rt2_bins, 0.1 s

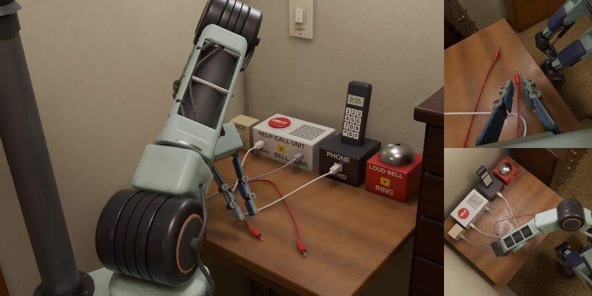R 325 325 54, 7 -62 -78, -99 -10 -1, 22. Camera -122 -553 707, 37 81 -46, 89 -45 -7

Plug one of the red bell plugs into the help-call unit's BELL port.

0 128 127 127 129 130 130 214
